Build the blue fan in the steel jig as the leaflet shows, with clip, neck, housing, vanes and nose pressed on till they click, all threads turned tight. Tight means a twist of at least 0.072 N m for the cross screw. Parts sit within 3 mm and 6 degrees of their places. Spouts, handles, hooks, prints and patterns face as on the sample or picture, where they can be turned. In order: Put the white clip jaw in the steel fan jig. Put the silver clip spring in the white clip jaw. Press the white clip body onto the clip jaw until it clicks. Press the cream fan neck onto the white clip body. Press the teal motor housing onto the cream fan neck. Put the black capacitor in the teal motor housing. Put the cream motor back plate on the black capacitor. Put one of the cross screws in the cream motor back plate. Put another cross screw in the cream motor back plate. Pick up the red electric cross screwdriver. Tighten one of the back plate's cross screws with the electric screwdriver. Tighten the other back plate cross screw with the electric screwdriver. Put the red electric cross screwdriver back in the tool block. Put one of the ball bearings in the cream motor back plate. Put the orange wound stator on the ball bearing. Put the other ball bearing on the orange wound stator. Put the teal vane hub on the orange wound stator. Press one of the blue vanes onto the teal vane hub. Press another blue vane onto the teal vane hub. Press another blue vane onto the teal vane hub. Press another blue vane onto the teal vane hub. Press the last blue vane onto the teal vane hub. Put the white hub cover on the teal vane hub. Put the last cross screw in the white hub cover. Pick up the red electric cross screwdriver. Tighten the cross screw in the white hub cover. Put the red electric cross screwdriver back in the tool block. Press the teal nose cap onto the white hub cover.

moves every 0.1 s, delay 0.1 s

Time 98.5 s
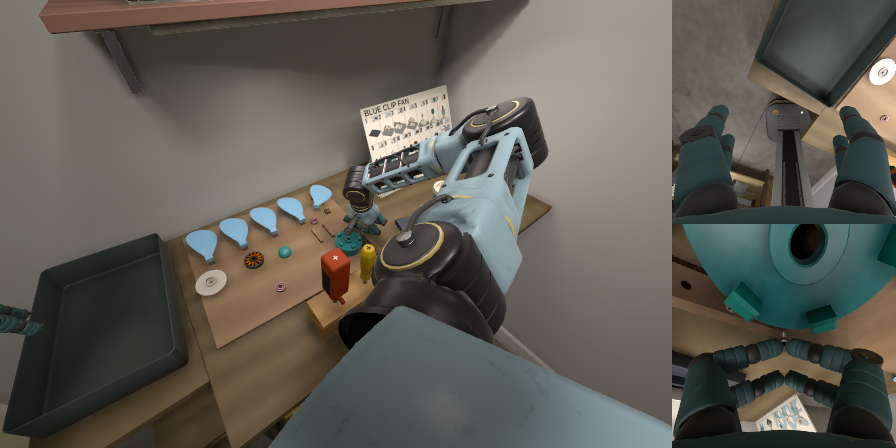C546 R522647392518594529416500554000t519492609i519509609m481507609r481493609e561549340 L392582273500600500547500588112t519566631i519434631m481434631r481566631e402537198 E438545

hold
Rt500502499m500498498
hold
Ri500497499r500502499
Rm500498499
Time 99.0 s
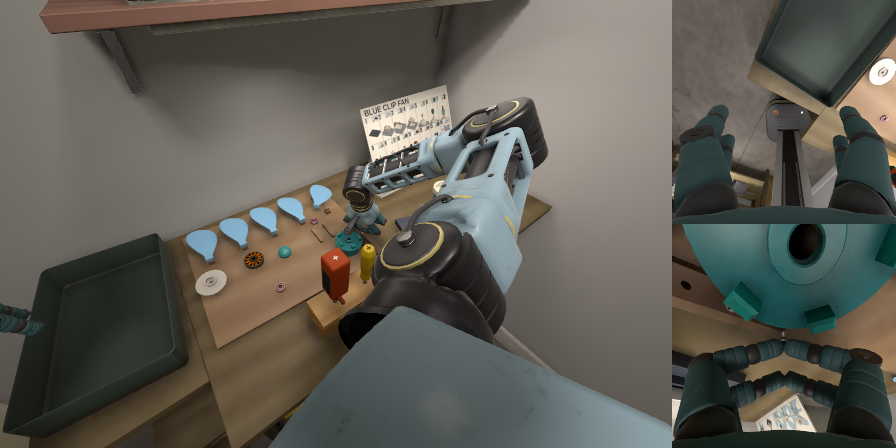C546 R522647392518594529416500554000t519492609i519508608m481507608r481494608e561549340 L392582273500600500547500588112t519566631i519434631m481434631r481566631e402537198 E438545

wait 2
R501499499
hold
R500498499
R500496499
R501491499e506500496
